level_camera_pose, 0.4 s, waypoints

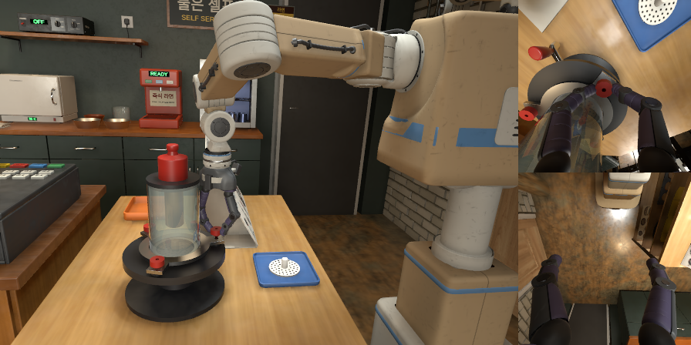R 587 6 1127, 0 100 0, -99 0 -13, 126, tips 0 -74 146, 0 74 147. L -82 337 712, 0 100 0, 88 0 -47, 20, tips 0 18 146, 0 -19 146. Base. Camera 480, 1 27 96, 100 -4 0
R647502532500600500401500487126t500500500i500500500 L479584428500600500588500453020t500500500i500500500 B500500500

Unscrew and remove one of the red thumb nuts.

L476581433500600500588500452005t500484493i500523490
